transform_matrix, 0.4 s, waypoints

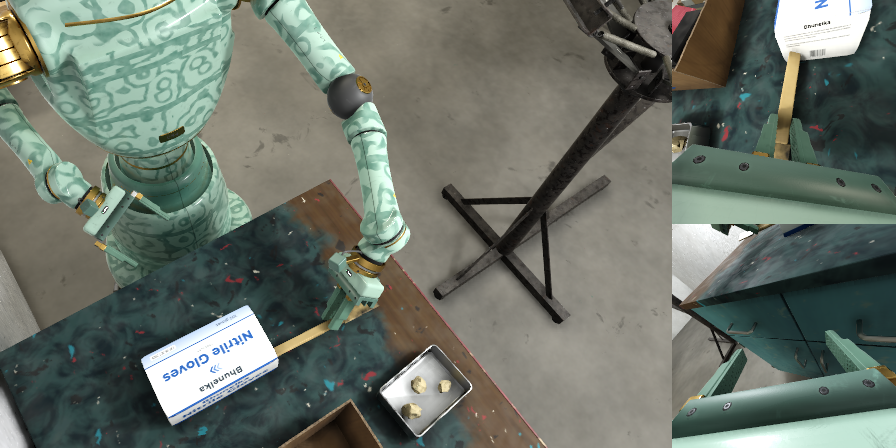R 296 -145 742, 75 48 -46, 43 -88 -22, 110. L 681 61 818, 24 -65 -72, -90 13 -42, 19. Camera 939 -267 1871, -35 37 -86, 58 81 12
right matrix: 0.508 0.431 0.746 0.296 0.036 -0.876 0.481 -0.145 0.861 -0.218 -0.460 0.742; gripper: 0.110
left matrix: -0.365 -0.899 0.240 0.681 -0.747 0.129 -0.652 0.061 0.555 -0.417 -0.719 0.818; gripper: 0.019

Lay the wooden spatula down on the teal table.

right matrix: 0.508 0.431 0.746 0.296 0.036 -0.876 0.482 -0.145 0.861 -0.218 -0.460 0.742
left matrix: -0.367 -0.899 0.239 0.672 -0.745 0.131 -0.654 0.007 0.557 -0.418 -0.718 0.819; gripper: 0.000
